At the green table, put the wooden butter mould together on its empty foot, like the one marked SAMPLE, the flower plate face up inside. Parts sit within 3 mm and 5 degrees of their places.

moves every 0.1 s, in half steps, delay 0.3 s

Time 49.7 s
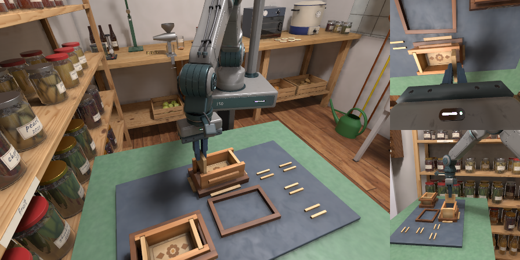C535 R500602356501600500406501466009e523499428

R502536501
R500532500
R499526502
R499520502
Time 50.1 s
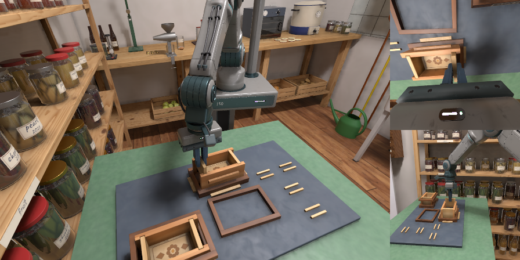C535 R500610356501600500406501466009e522502425

R500514500
R500510500
R500506500
hold
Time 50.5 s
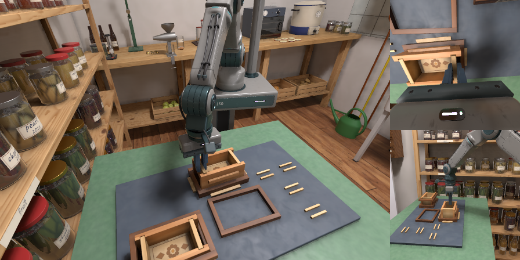C535 R500614357501600500406501466009e522504423

hold
R500504500
R500506500
hold
hold
R500506500500500500527
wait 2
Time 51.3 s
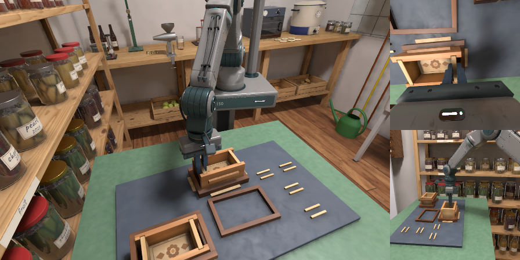C535 R500615356501600500406501466009e522504423

hold
hold
hold
R500494500
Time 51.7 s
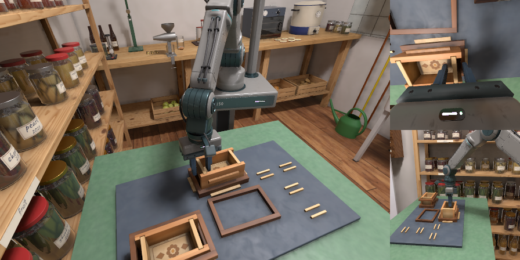C535 R500615356501600500406501466036e522504423

R500486500e512494503
R502468496e515490507
R506452487500502500500e511488509
R511448467
R514458445500504500500
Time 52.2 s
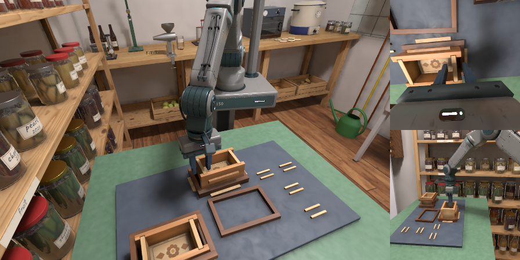C535 R500613356501600500406501466036e523503424

R523480420500504500500
R528498405500506500500
R530520401
R527536409500504500500
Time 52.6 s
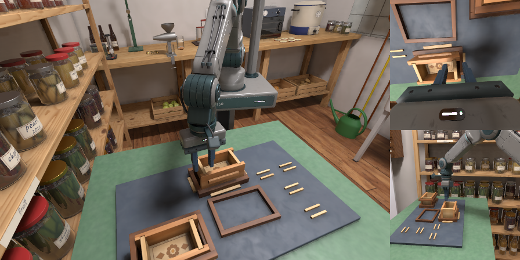C535 R503604346500600500405501468036e525506421

R518554431497504501500
R513562453
R506556477
R502544490
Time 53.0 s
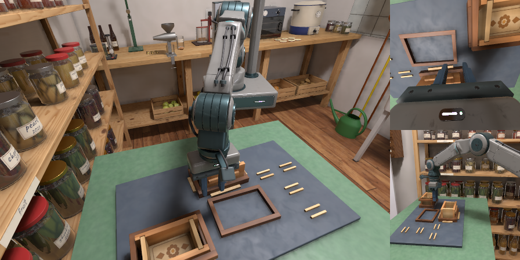C535 R508610328500600501404501471036e526525410

R501524498
R500512500
hold
hold
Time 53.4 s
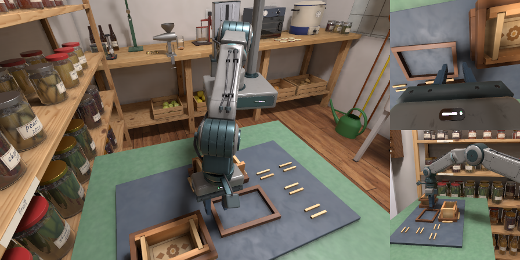C535 R509620325500600500404500471036e526532407

hold
R500502500500500500495
R500506500
R500516500
R498524499501500498500
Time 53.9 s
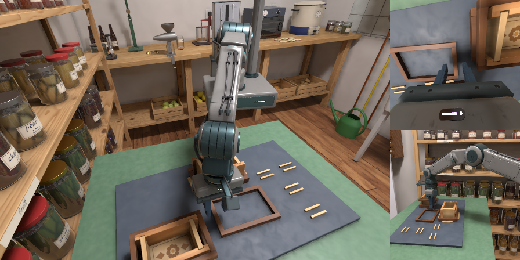C535 R509620325500600500404500471032e526532406

R498528499
R498528499
R500520500
R500512500
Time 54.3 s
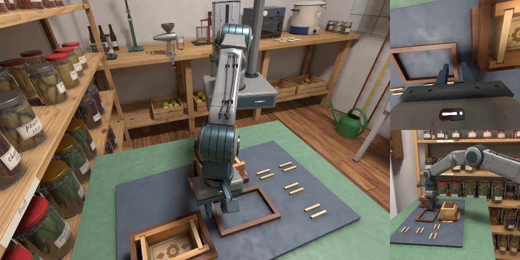C535 R509624325501600500404501471031e526535406

hold
hold
hold
R502500501502500501469
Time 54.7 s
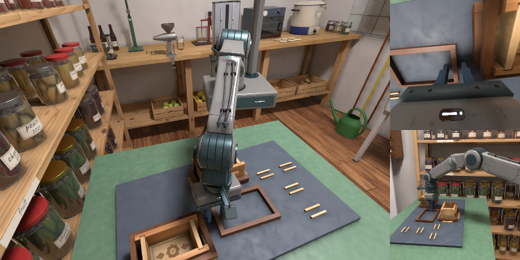C535 R509627325501600500404501471031e525537405

hold
R500500500
hold
hold
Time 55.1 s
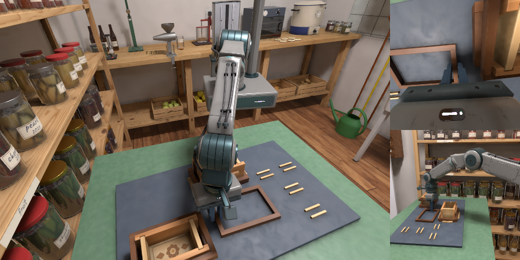C535 R509627325501600501404501471011e526537405

hold
R500494500
R500484500
R500460500
R499436502
R497412505
R493406515
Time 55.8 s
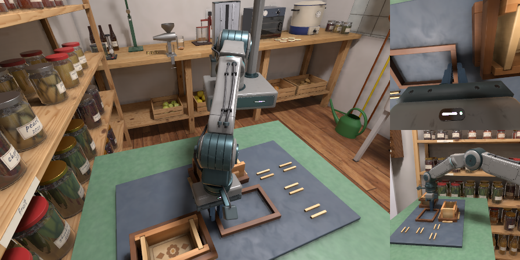C535 R509625325500600501404501471011e526536406

R482418538
R469442563500498500500
R457468588500494500500
R451488601501494498500
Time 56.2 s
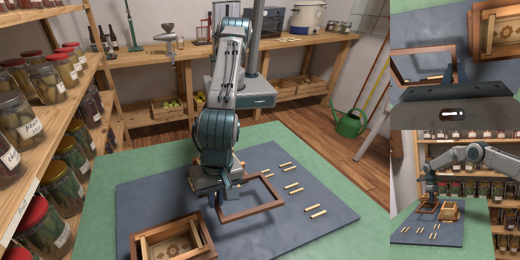C535 R507607328500600500404501471011e526524410

R453504597501494498500
R460512583
R475514555500498500500
R487510529500498500500
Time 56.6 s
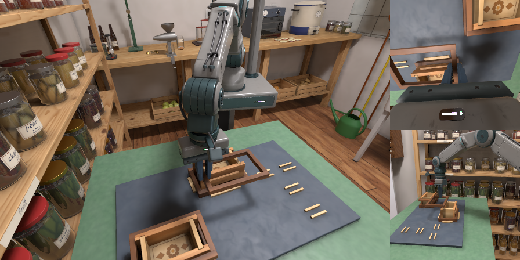C535 R499603345501600500405501468011e522506422

R496504509
hold
hold
hold
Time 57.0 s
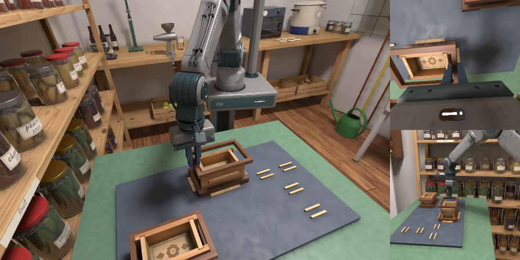C535 R495605354501600500406501466011e520502426

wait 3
R500504500
R500506500
R500510500
R500510500
R499512502
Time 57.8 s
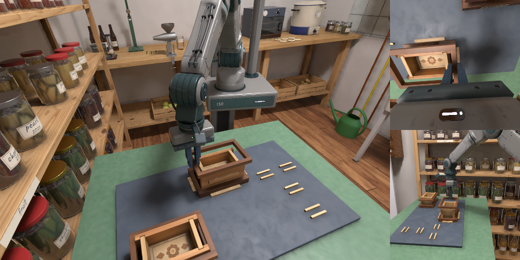C535 R495606354501600500406501466011e520503425

R500512500
R500512500
R500512500
R500514500
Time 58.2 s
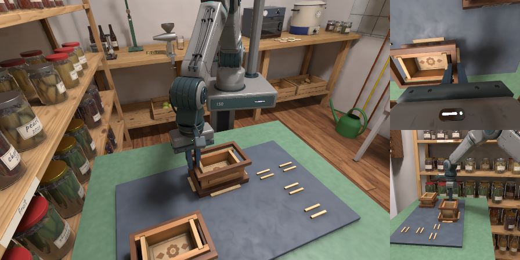C535 R494609354501600500406501466011e520504424

R500516500
R500516500
R500514500
R500510500
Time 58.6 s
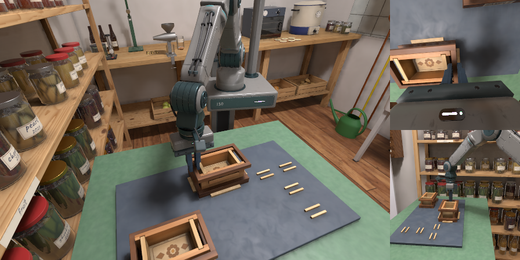C535 R494611354501600500406501466011e520505423

R500508500
hold
hold
R500502500500500500500
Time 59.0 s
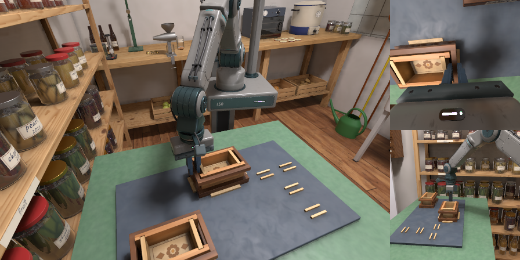C535 R494614354501600500406501466011e519506423

R500502500500500500514
R500500500500500500505
hold
hold
R500500500
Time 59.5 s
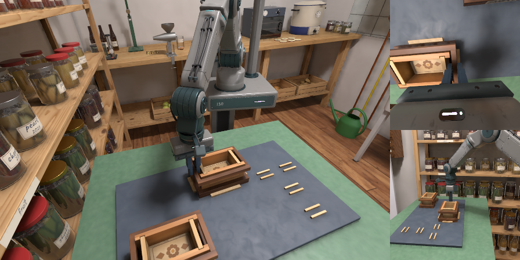C535 R494614354501600500406501467023e519506422

hold
hold
hold
hold
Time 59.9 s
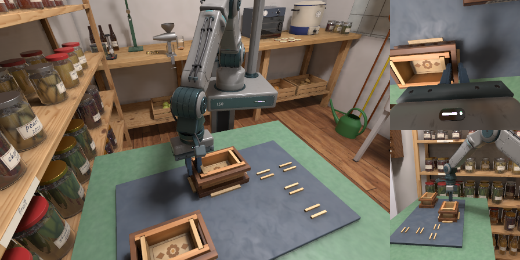C535 R494614354501600500406501466016e519506422

R500494500
R500488500
R500478500
R500472500
R500466500
R500466500
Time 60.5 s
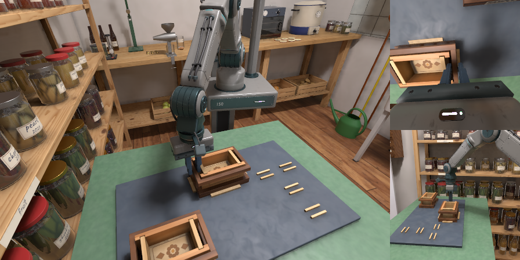C535 R494612354501600500406501466016e519505423

R500476500
hold
hold
R500500500
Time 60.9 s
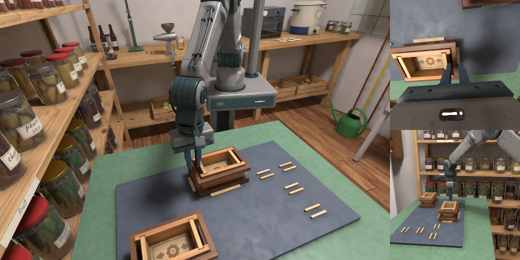C535 R494606354501600500406501466016e520503425

hold
R500494500500500500540
R498488499500500500540
R498466499500500500540
R500438500500500500534
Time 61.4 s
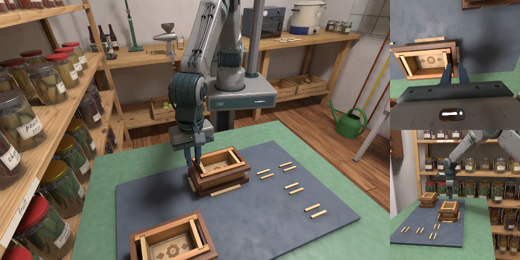C535 R494605354501600500406501466031e520502425

R500414500
R499406502
R500422500
R499450502
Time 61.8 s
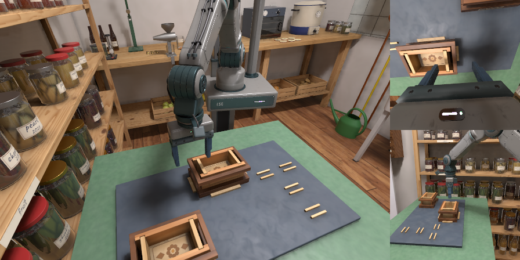C535 R494597354501600500406501466090e521499429

R500476500
hold
hold
hold
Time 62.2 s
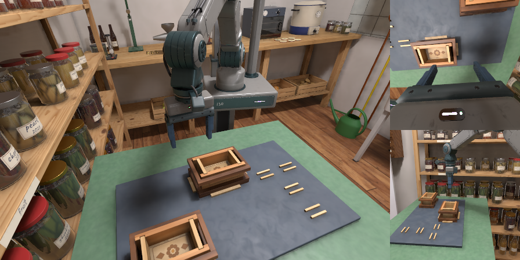C535 R494583354501600500406501466090e522495432

hold
hold
hold
hold
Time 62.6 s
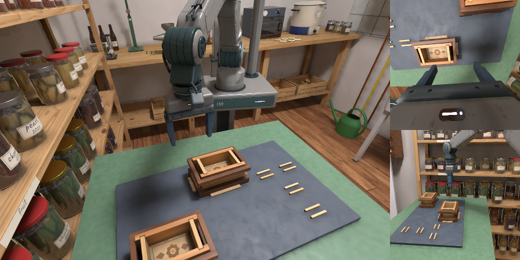C535 R494583354501600500406501466090e522495432

hold
hold
hold
hold
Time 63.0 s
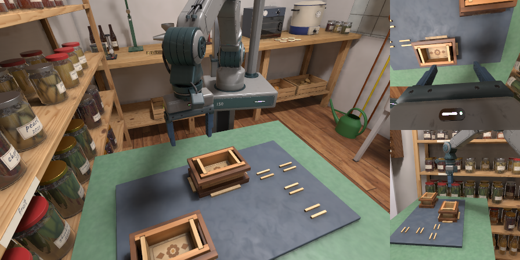C535 R494583354501600500406501466090e522495432

hold
hold
hold
hold
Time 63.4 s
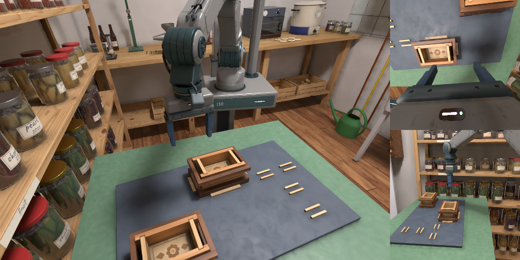C535 R494583354501600500406501466090e522495432

done
